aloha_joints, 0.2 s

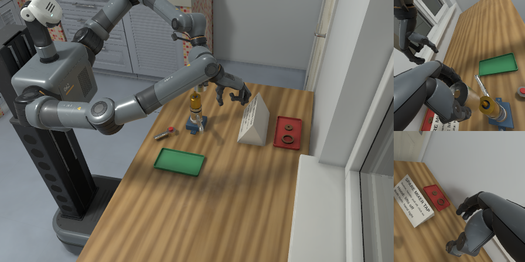R joints 92 30 -54 47 -111 73 -165, 723 16 292, 2 -3 -100, 94 34 1, 60, tips 17 8 123, 27 85 124, 6 85 125, -13 40 67. L joints 116 82 -105 107 132 -49 -27, 572 173 258, 1 0 -100, -47 88 0, 46, tips 17 -15 123, 26 -78 125, 6 -77 125, -13 -42 57. Torso joints 591. Base. Camera 840 -940 1077, -18 69 -70, 98 22 -4
[2.032, 1.424, -1.837, 1.872, 2.298, -0.855, -0.468, 0.48, 0.017, -0.015, 0.123, 0.026, -0.078, 0.125, 0.006, -0.077, 0.125, -0.013, -0.042, 0.057, 1.611, 0.521, -0.941, 0.828, -1.934, 1.267, -2.880, 0.63, 0.017, 0.008, 0.123, 0.027, 0.085, 0.124, 0.006, 0.085, 0.125, -0.013, 0.040, 0.067, 0.591, 0.000, 0.000, 0.000]

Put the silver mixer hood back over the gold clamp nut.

[2.058, 1.476, -1.869, 1.972, 2.262, -0.825, -0.413, 0.33, 0.019, -0.038, 0.119, 0.025, -0.065, 0.123, 0.006, -0.063, 0.121, -0.013, -0.041, 0.057, 1.611, 0.520, -0.941, 0.824, -1.934, 1.265, -2.883, 0.63, 0.017, 0.008, 0.123, 0.027, 0.085, 0.124, 0.006, 0.085, 0.124, -0.013, 0.040, 0.067, 0.591, 0.000, 0.000, 0.000]
